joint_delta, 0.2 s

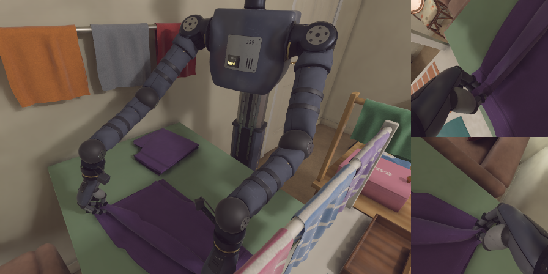R joints 41 18 -34 52 27 -72 35, 611 -251 840, -38 14 -91, 86 -31 -41, 0, tips 12 48 121, 23 56 125, 3 60 126, -12 52 122, -28 54 109. L joints 37 8 -23 55 13 -75 -3, 605 200 843, -35 23 -91, -89 22 40, 0, tips 19 -46 121, 21 -60 126, 4 -55 125, -12 -52 122, -28 -54 109. Torso joints 843. Base. Camera 878 284 1441, -74 -41 -53, -50 87 3

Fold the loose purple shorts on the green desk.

R495504501511498503503505t503487503i498503500m502500499r500508499l500507500 L501499500498499501500505t496510502i500501499m501495500r500492500l500492500 B500500500
